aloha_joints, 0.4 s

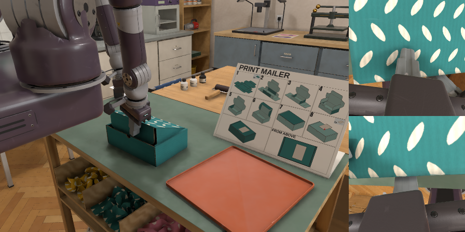R joints -29 34 65 71 118 13 -85, 372 36 107, 14 31 -94, -2 -95 -32, 0. L joints -3 45 35 87 52 19 -49, 431 109 139, 0 -26 -97, -4 -96 26, 0. Torso joints 883. Base. Camera -140 -610 524, 67 61 -41, 67 -74 -2
[-0.059, 0.791, 0.609, 1.514, 0.908, 0.336, -0.860, 0.00, -0.506, 0.592, 1.142, 1.238, 2.060, 0.233, -1.492, 0.00, 0.883, 0.000, 0.000, 0.000]

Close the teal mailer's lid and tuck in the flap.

[-0.061, 0.811, 0.669, 1.464, 0.973, 0.319, -0.926, 0.00, -0.520, 0.529, 1.272, 1.196, 2.124, 0.244, -1.543, 0.00, 0.883, 0.000, 0.000, 0.000]
